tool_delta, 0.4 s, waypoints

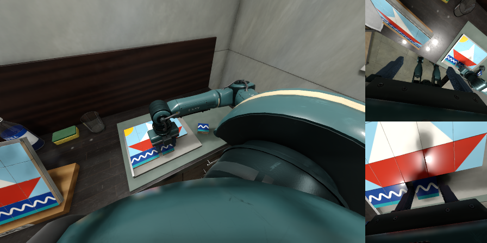R -73 468 295, 0 100 1, 89 -1 46, 61. L -391 125 142, 0 100 -1, 71 0 71, 110. Base. Head -45 46. Camera 500, 0 72 69, 100 0 0

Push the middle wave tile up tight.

R500501494513500500500 L500500500 B500500500
